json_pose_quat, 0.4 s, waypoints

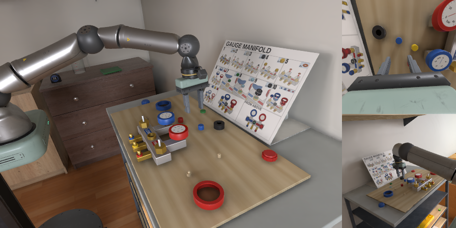R 690 -229 80, 0 -7 -100, -100 -3 0, 47. Camera 349 -864 439, 32 83 -46, 91 -41 -11
{"arm": {"position": [0.690, -0.229, 0.080], "rotation": [0.025, 0.718, -0.695, 0.025], "gripper": 0.047}}

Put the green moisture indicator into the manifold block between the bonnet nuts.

{"arm": {"position": [0.751, -0.177, 0.050], "rotation": [0.023, 0.915, -0.399, 0.050], "gripper": 0.038}}
